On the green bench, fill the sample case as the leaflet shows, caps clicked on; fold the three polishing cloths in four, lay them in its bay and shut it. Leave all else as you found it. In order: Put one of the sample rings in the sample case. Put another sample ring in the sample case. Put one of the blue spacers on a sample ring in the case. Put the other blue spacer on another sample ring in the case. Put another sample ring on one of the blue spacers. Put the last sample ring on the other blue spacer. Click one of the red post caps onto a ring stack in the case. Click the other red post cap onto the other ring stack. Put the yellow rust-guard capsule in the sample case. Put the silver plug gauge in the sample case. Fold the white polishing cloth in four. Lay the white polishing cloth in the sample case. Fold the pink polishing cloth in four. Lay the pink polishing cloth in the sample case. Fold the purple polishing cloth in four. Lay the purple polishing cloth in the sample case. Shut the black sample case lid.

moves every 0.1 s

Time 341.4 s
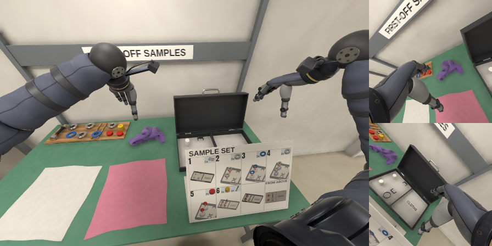C539 R574556351500600500463500593096t515488623i521606624m504606625r487607622l472604602e621564288 L447561354500600500537500407096t515512623i521394624m504394625r487393622l472396602e397540282 E478539

hold
E509501
E533504
E566508
E599512
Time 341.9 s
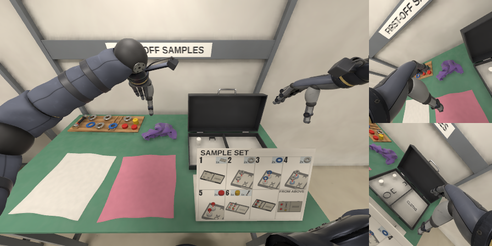C540 R593555337500600500479500598096t515488623i521606624m504606625r487607622l472604602e628564267 L468561361500600500521500402096t515512623i521394624m504394625r487393622l472396602e407540298 E488540

E623515
E633517
E629516
E609514
E578510
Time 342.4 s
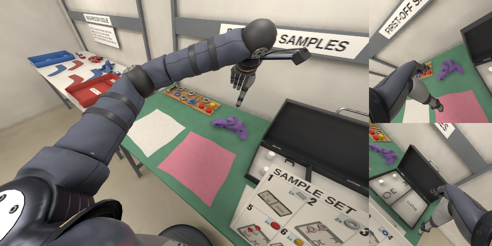C544 R637554263500600500539500592096t515488623i521606624m504606625r487607622l472604602e626562185 L548559354500600500461500408096t515512623i521394624m504394625r487393622l472396602e462538338 E523545

hold
hold
hold
hold
hold
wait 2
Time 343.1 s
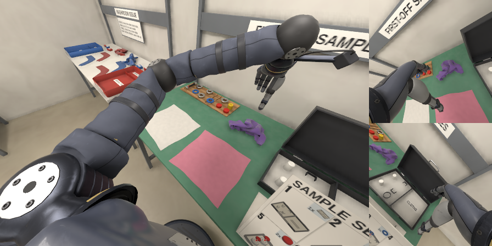C545 R640553242500600500552500585096t515488623i521606624m504606625r487607622l472604602e617562167 L566559345500600500448500415096t515512623i521394624m504394625r487393622l472396602e479538342 E532546

B500500502
B500500507
B500500516
B500500525
R499499502 L498500502 B500500534
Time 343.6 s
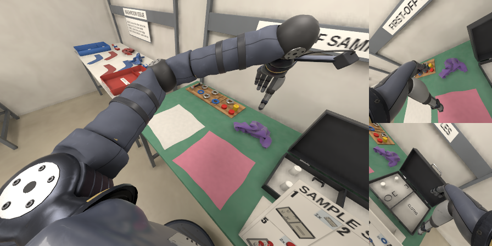C545 R640553242500600500552500585096t515488623i521606624m504606625r487607622l472604602e616562165 L566559345500600500448500415096t515512623i521394624m504394625r487393622l472396602e480538342 E532546

B500500542
B500500550
R499500501 L499500500 B500500557
B500500563
B500500568
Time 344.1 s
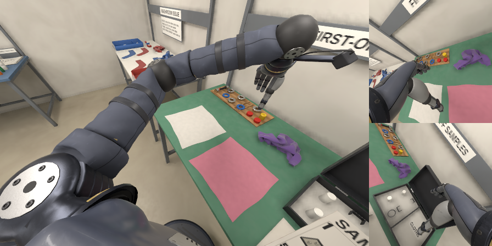C545 R640553242500600500552500585096t515488623i521606624m504606625r487607622l472604602e616562163 L566559346500600500448500415096t515512623i521394624m504394625r487393622l472396602e482538342 E532546

B500500573
B500500576
L498500500 B500500579
B500500581
R499500501 B500500583
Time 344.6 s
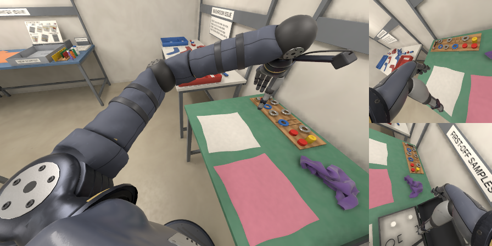C545 R640553242500600500552500585096t515488623i521606624m504606625r487607622l472604602e616562163 L566559346500600500448500415096t515512623i521394624m504394625r487393622l472396602e482538342 E532546

B500500583
R499499500 B500500581
B500500579
L500499500 B500500576
R500500499 B500500572
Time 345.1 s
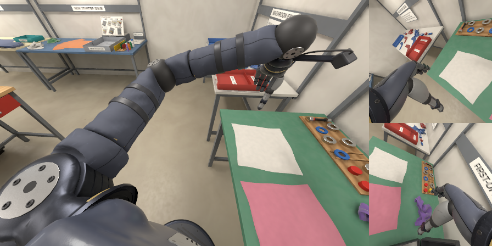C545 R640553242500600500552500585096t515488623i521606624m504606625r487607622l472604602e616561163 L566559346500600500448500415096t515512623i521394624m504394625r487393622l472396602e482538342 E532546

B500500567
L500500499 B500500562
B500500555
B500500548
R500500498 B500500540
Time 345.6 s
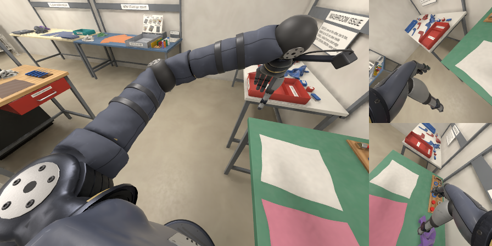C545 R640553242500600500552500585096t515488623i521606624m504606625r487607622l472604602e617561164 L566559346500600500448500415096t515512623i521394624m504394625r487393622l472396602e480538342 E532546

L501500499 B500500532
B500500523
B500500514
R500500498 L501499499 B501500506
B505500501
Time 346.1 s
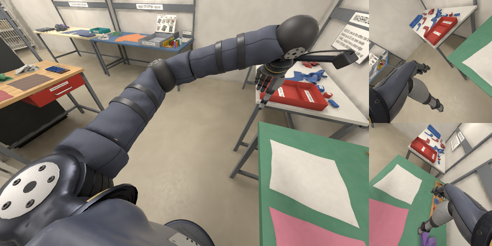C545 R640553242500600500552500585096t515488623i521606624m504606625r487607622l472604602e617562166 L566559345500600500448500415096t515512623i521394624m504394625r487393622l472396602e479538342 E532546

B514500499
L501501501 B525500499
B535500500
B544500500
B552500500
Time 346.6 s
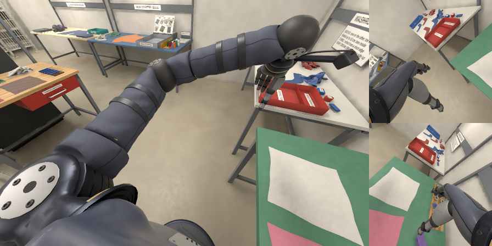C545 R640553242500600500552500585096t515488623i521606624m504606625r487607622l472604602e616562164 L566559345500600500448500415096t515512623i521394624m504394625r487393622l472396602e478538340 E532546

B558500500
B563500501
B566500501
B568500500
B568500500
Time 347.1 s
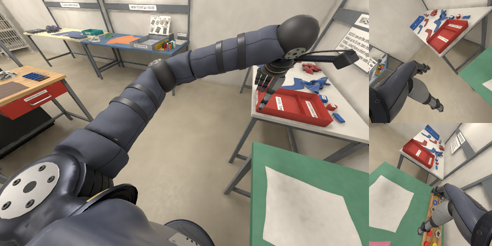C545 R640553242500600500552500585096t515488623i521606624m504606625r487607622l472604602e615562163 L566559345500600500448500415096t515512623i521394624m504394625r487393622l472396602e477538339 E532546

B566500500
B562500501
B557500500
B550500500
B542500500
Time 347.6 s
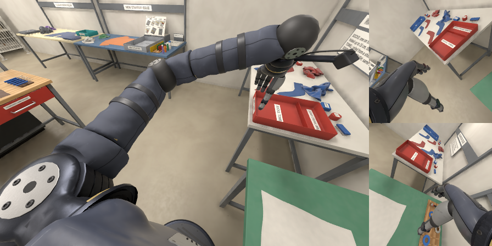C546 R640554241500600500552500585096t515488623i521606624m504606625r487607622l472604602e616562164 L566559345500600500448500415096t515512623i521394624m504394625r487393622l472396602e477538339 E532546

B533500501
B524500500
B513500500
hold
hold
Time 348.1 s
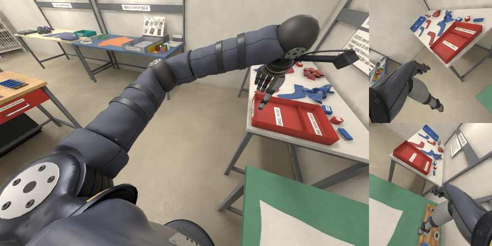C546 R640554241500600500552500585096t515488623i521606624m504606625r487607622l472604602e617562166 L566559345500600500448500415096t515512623i521394624m504394625r487393622l472396602e478538341 E532546

hold
hold
hold
hold
B500500498
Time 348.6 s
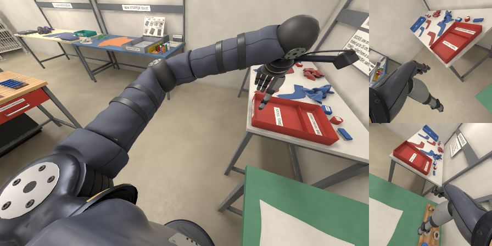C545 R640553242500600500552500585096t515488623i521606624m504606625r487607622l472604602e617562166 L566559345500600500448500415096t515512623i521394624m504394625r487393622l472396602e479538342 E532546

B500500494
B500500488
B500500483
B500500478
R500500499 L501500499 B500500473
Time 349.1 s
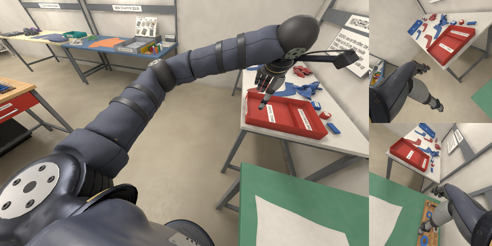C545 R640553242500600500552500585096t515488623i521606624m504606625r487607622l472604602e618562168 L566559345500600500448500415096t515512623i521394624m504394625r487393622l472396602e478538342 E532546

B500500469
B500500465
R500500499 B500500460
B500500455
B500500451
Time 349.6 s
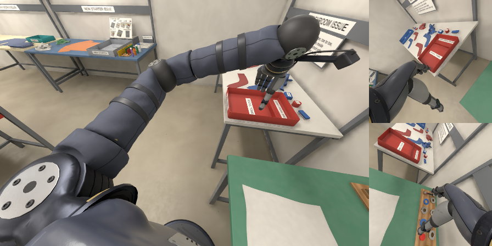C545 R640553241500600500552500585096t515488623i521606624m504606625r487607622l472604602e618563169 L567559345500600500448500415096t515512623i521394624m504394625r487393622l472396602e477538342 E532546

B500500447
L500499499 B500500443
B500500440
B500500437
R500500499 L500500500 B500500433
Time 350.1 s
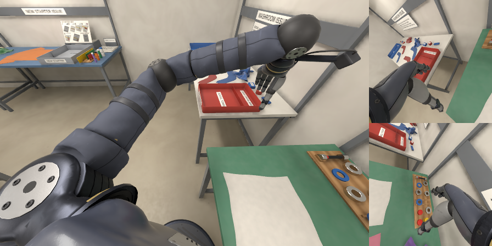C545 R640553241500600500552500585096t515488623i521606624m504606625r487607622l472604602e619563170 L567559345500600500448500415096t515512623i521394624m504394625r487393622l472396602e476538341 E532546

B500500429
L501500499 B500500427
B500500425
B500500422
B500500420
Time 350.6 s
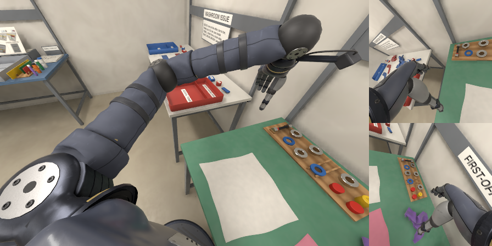C545 R640553241500600500552500585096t515488623i521606624m504606625r487607622l472604602e619563171 L567559345500600500448500415096t515512623i521394624m504394625r487393622l472396602e476538341 E532546

R499499499 B500500418
B500500416
B500500415
B500500414
B500500413
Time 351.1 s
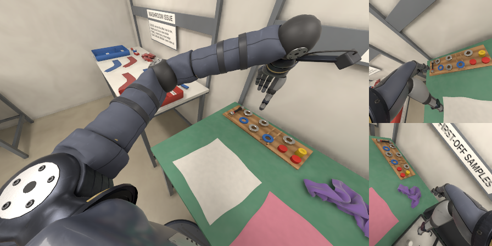C545 R640553241500600500552500585096t515488623i521606624m504606625r487607622l472604602e619563171 L567559345500600500448500415096t515512623i521394624m504394625r487393622l472396602e475538341 E532546

B500500413
B500500413
B500500413
B500500413
B500500413
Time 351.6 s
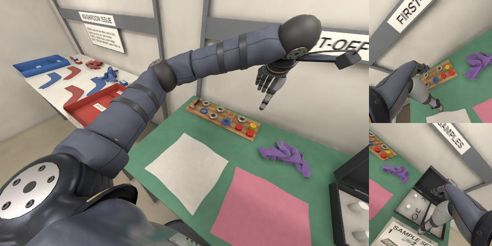C545 R640553241500600500552500585096t515488623i521606624m504606625r487607622l472604602e619563171 L567559345500600500448500415096t515512623i521394624m504394625r487393622l472396602e475538341 E532546

B500500414
B500500416
B500500418
B500500420
B500500422
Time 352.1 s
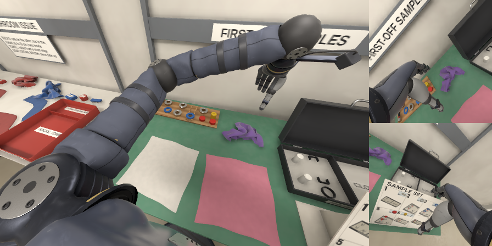C545 R640553241500600500552500585096t515488623i521606624m504606625r487607622l472604602e619563170 L567559345500600500448500415096t515512623i521394624m504394625r487393622l472396602e476538341 E532546

B500500424
B500500427
B500500430
B500500433
B500500436
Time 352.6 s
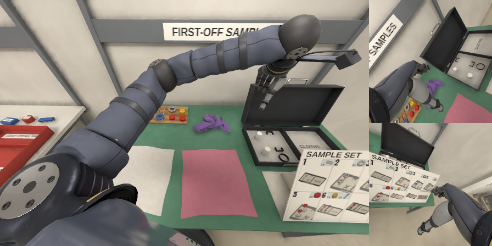C545 R640553241500600500552500585096t515488623i521606624m504606625r487607622l472604602e618563170 L567559345500600500448500415096t515512623i521394624m504394625r487393622l472396602e476538342 E532546

B500500440
R500500501 L499500500 B500500443
B500500447
B500500451
L499500501 B500500456
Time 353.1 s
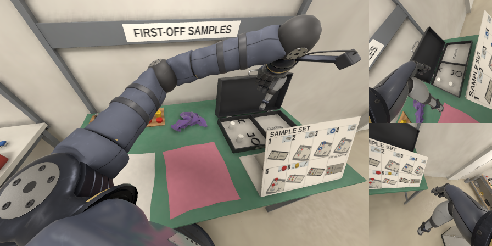C545 R640553241500600500552500585096t515488623i521606624m504606625r487607622l472604602e618563169 L567559345500600500448500415096t515512623i521394624m504394625r487393622l472396602e477538342 E532546

B500500460
R499499501 B500500465
L499500500 B500500469
B500500474
B500500479
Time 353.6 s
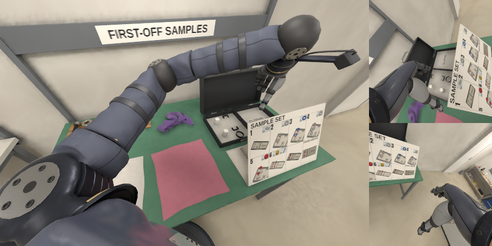C545 R640553241500600500552500585096t515488623i521606624m504606625r487607622l472604602e617562167 L567559345500600500448500415096t515512623i521394624m504394625r487393622l472396602e479538342 E532546

R499500501 L499500501 B500500484
L498500501 B500500488
B500500493
hold
hold
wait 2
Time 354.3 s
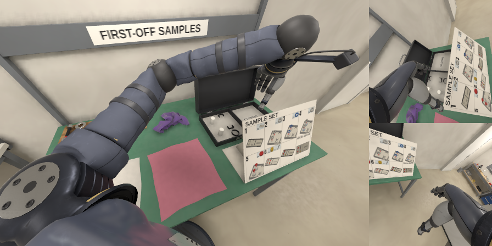C545 R640553241500600500552500585096t515488623i521606624m504606625r487607622l472604602e617562167 L566559345500600500448500415096t515512623i521394624m504394625r487393622l472396602e479538342 E532546

Li501500500r500505501
Lm501500500r500528499l501515506
Li502500500m502500500r501560478l505546502
Lr502560452l507564478
Lr504536447l506549454
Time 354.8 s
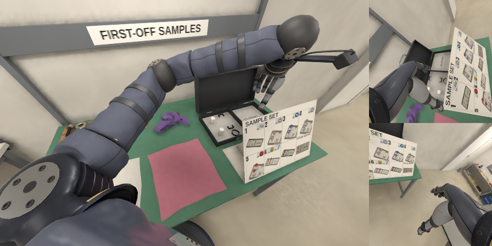C545 R640553241500600500552500585096t515488623i521606624m504606625r487607622l472604602e617562167 L566559345500600500448500415096t515512623i523394624m506394625r490458589l477453596e479538342 E532546

Ll503521458
Li501500500l500500478
Ll500499493
L497500500t500494501i500508501m500507500r500500499l501499496
L487501501500498500500t500490501i500508501m500510500
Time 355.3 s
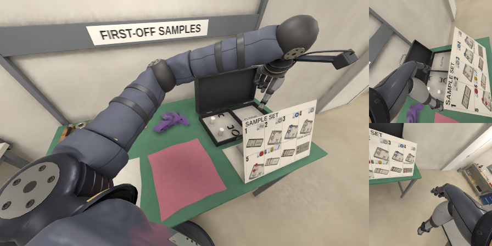C545 R640553241500600500552500585096t515488623i521606624m504606625r487607622l472604602e617562167 L565559345500600500448500415096t515509624i524399625m506397625r490460567l479461560e478538342 E532546

L476502503500495500500t500492501i500507501m500505500
L466503504500493500500t500495500i500503500m500504500
L458504505500492500500t500495501i500503500m500502500r500500499e465501509
L452505506500491500500t500499500i500501500m500502500e456492508
L449506506500490500500m500501500e452486505
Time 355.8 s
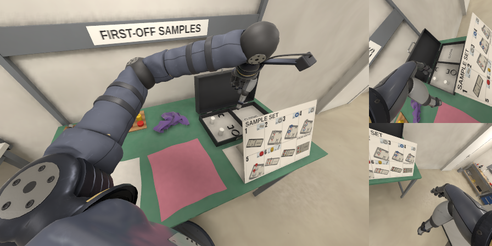C545 R640553241500600500552500585096t515488623i521606624m504606625r487607622l472604602e617562167 L544561348501600501461501408082t515501625i524405625m506403625r490460566l479461559e462538346 E532546

L448506505499490501500e452488502
R500500499 L449507505499490501500e452490499
L449507506499490501500e453495497
L449508506499490500500e453502495
L449508506500490500500e454507493
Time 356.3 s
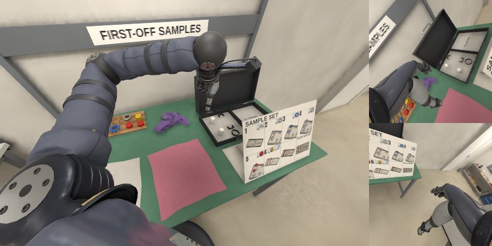C545 R640553241500600500552500585096t515488623i521606624m504606625r487607622l472604602e617562167 L516566351501600500479500402083t515502624i524404626m506404625r490460566l479461559e436535345 E532546

R499500501 L448509506500490501500e455508490
L448509506500490501500e455506486
L449510506500490501500
R500500499 L450509505500490501500
L450510505499490500500
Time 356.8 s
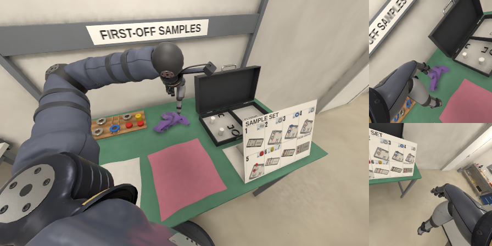C545 R640553241500600500552500585096t515488623i521606624m504606625r487607622l472604602e617562167 L489570354500600500498500400083t515502624i524404626m506404625r490460566l479461559e411539337 E532546

L450511506499490500500
L449512506500491501500
L449512506500491501500
L450512506500490500500
L450513506500490500500
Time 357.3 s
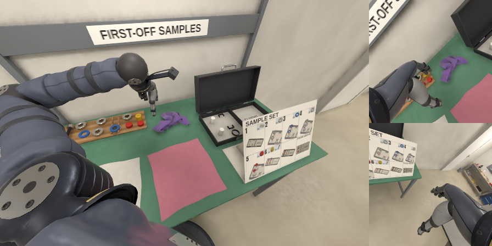C545 R640553241500600500552500585096t515488623i521606624m504606625r487607622l472604602e617562167 L461577357501600500516500401083t515502624i524404626m506404625r490460566l479461559e389545320 E532546

L450514506500490501500
L450514506500490501500
L451514506500490500500
L451515506500490500500
L450515506500490500500
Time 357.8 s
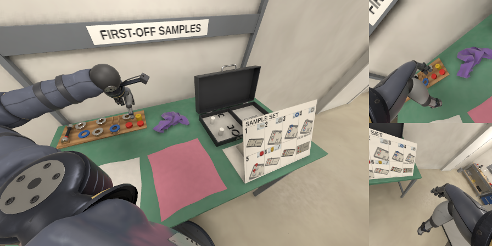C545 R640553241500600500552500585096t515488623i521606624m504606625r487607622l472604602e617562167 L434585360500600500534499406083t515502624i524404626m506404625r490460566l479461559e374547297 E532546

L450516505500490500500
L451516506501491500500e489502467
L452517506501491501500
L452517506500490501500
L451518506500490500500
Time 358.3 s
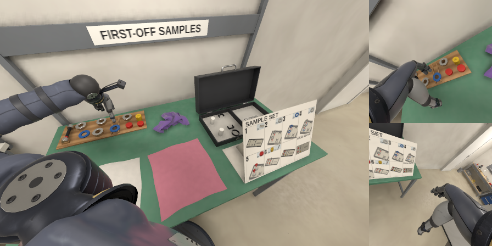C545 R640553241500600500552500585096t515488623i521606624m504606625r487607622l472604602e617563167 L407595364500600499550499414083t515502624i524404626m506404625r490460566l479461559e369547280 E532546

L451518506500490500500
L451519505500490500500e497502484
L454518505501491500500
L460516505501492501500
L468513504500493501500
